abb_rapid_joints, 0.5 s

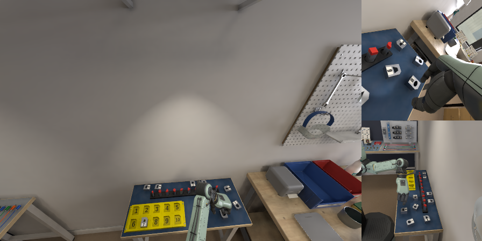R joints 22 3 105 -35 -95 49, 443 -271 67, -17 0 -98, 13 -99 -2, 30, tips 20 22 148, 20 90 150, 8 53 89, -14 49 79. Torso joints 788. Base. Head -5 31. Camera 120 -7 921, 85 -7 -52, -8 -100 0
MoveAbsJ [22.4,3.3,104.9,-35.2,-94.8,49.2], vmax, fine, tool0;
g_MoveTo 29.8;
Set_thumb [19.9,22.4,148.4];
Set_index [19.8,90.0,149.8];
Set_middle [8.0,52.6,89.3];
Set_ring [-13.5,48.9,79.2];
Set_torso [787.8];
Set_base [0.0,0.0,0.0];
Set_head [-4.5,31.4];

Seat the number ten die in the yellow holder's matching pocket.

MoveAbsJ [26.2,6.3,98.1,-36.7,-92.4,52.8], vmax, fine, tool0;
g_MoveTo 29.5;
Set_thumb [19.9,22.2,148.5];
Set_index [19.7,90.2,149.7];
Set_middle [8.0,52.8,88.9];
Set_ring [-13.5,48.7,78.6];
